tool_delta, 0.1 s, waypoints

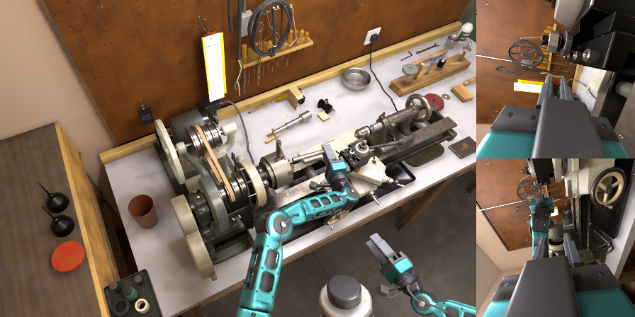R 402 1042 397, -46 8 89, 3 100 -7, 32. L 301 1021 731, -16 9 98, 3 100 -8, 15. Camera 1352, -1 83 56, 100 2 0

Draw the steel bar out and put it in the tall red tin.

R499500500499499499500 L501390491500500500485
